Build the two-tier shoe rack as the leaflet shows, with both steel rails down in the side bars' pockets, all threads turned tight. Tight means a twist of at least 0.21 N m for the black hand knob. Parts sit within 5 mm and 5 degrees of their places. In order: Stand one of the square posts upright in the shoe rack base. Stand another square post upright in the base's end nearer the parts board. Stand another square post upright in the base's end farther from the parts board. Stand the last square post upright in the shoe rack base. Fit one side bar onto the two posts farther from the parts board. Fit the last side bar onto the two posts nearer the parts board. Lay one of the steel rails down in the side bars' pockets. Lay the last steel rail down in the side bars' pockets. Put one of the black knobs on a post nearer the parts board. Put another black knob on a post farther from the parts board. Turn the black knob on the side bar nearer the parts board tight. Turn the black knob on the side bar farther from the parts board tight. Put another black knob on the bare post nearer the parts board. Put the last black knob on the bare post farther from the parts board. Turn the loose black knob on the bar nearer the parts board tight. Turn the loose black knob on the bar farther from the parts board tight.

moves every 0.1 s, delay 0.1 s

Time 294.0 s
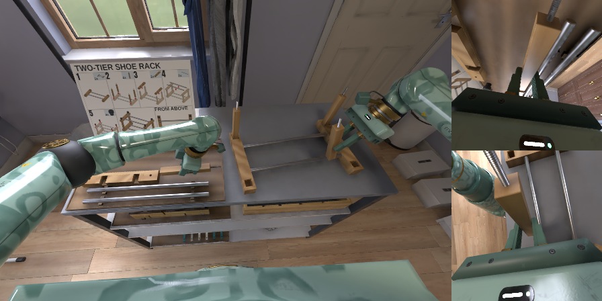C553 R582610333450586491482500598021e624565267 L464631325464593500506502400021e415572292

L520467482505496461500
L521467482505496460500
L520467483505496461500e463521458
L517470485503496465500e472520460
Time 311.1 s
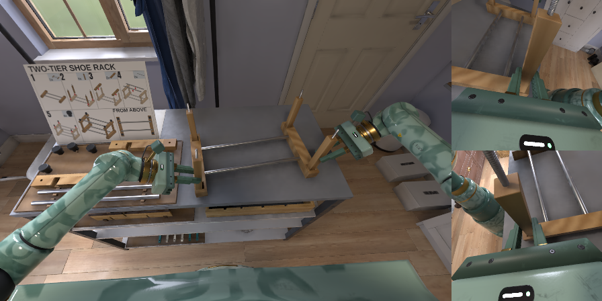C553 R576623332425564486482501598021e617576268 L481622313585551515517500402021e393596245

L497503497
hold
L497503497
L496503497
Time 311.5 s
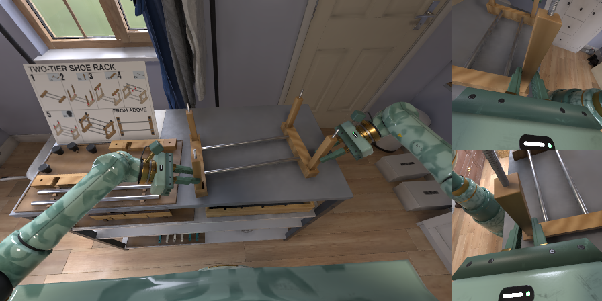C553 R576623332425564486482501598021e617576268 L480622313585550515518500402022e393596245

L496503497
L496503497
hold
L497503498
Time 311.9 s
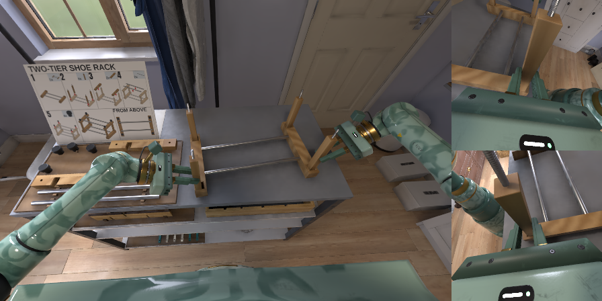C553 R576623332425564486482501598021e617576268 L479622313585550515518500402022e392596244

hold
L497503499
L497503500
L496503500
L497503501
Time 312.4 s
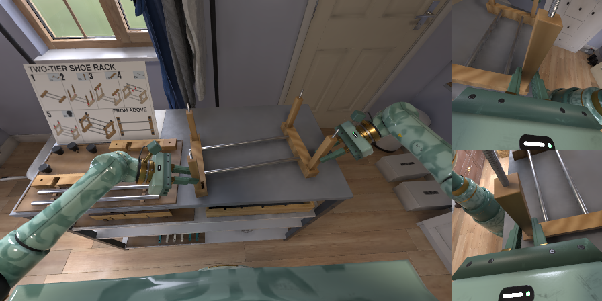C553 R576623332425564486482501598021e617576269 L479622313585550514517499401022e392596245

L497503502
hold
L498503503
L498503503
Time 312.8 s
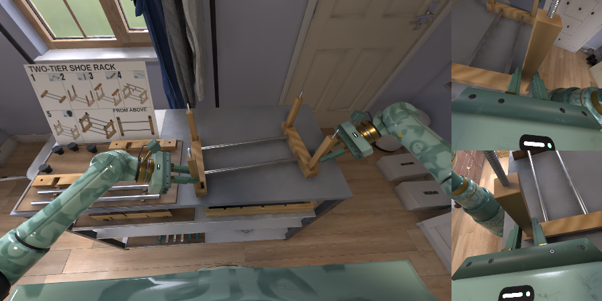C553 R576623332425565486482501598021e617576269 L479622314585550514517498401021e392596245

hold
L499503502
L500503502
L500503502
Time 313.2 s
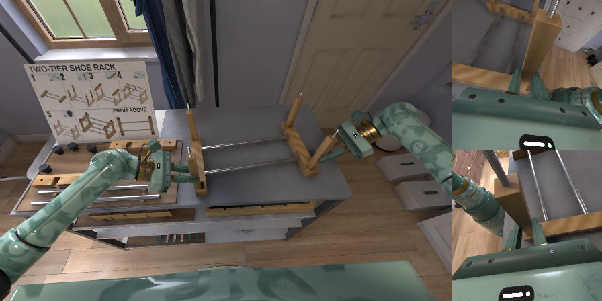C553 R576623332425565486482501598021e617576269 L479622315585551514517498401021e392596246

L500502502
L501502502
L502503502
hold
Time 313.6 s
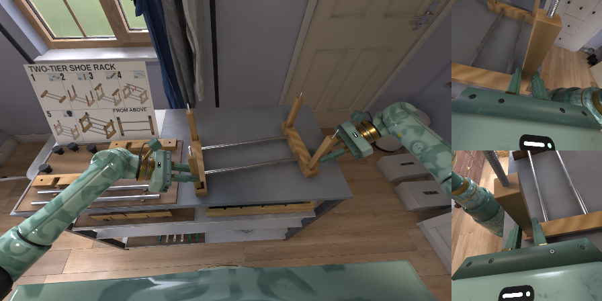C553 R576623332425565486482501598021e617576269 L479622315585551514517498401021e393596247

L501502501
L501502501
L502502502
L503502502
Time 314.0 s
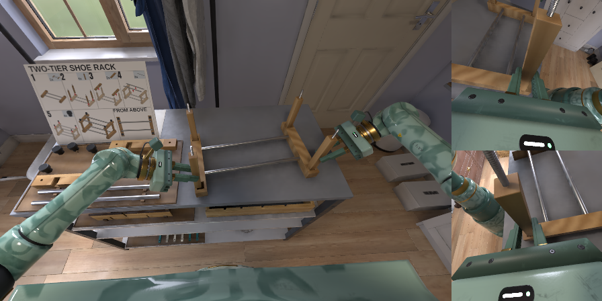C553 R576623332425565486482501598021e617576269 L479622315585551513517498401022e393596247

hold
L502502501
L502502502
hold
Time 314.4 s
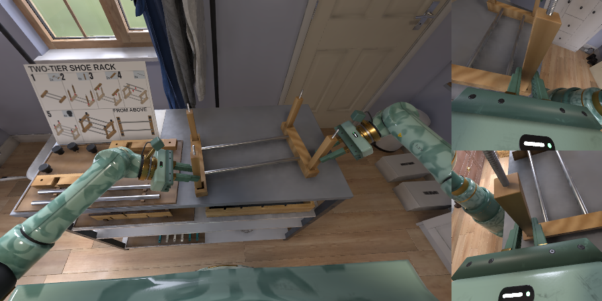C553 R576623332425565486482501598021e617576269 L480622315585552513517498401022e393596248

L502502501
L501502500
L501502500501500500500
L500501500501501500500
